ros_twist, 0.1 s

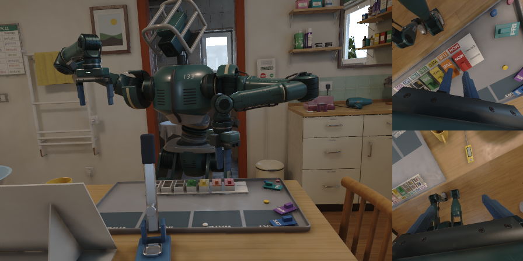R 351 -224 1111, 0 0 -100, 0 -100 0, 110. L 357 244 889, 1 0 -100, 56 83 0, 24. Base. Camera 1239 435 1191, -94 -30 -19, -29 95 -5

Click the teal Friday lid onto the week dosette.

right_twist: {linear: {x: 0.000, y: 0.000, z: 0.000}, angular: {x: 0.00, y: 0.00, z: 0.00}}
right_gripper: {position: 0.110}
left_twist: {linear: {x: -0.055, y: 0.223, z: -0.028}, angular: {x: -0.03, y: -0.01, z: -1.68}}
left_gripper: {position: 0.024}
cmd_vel: {linear: {x: 0.000, y: 0.000}, angular: {z: 0.00}}
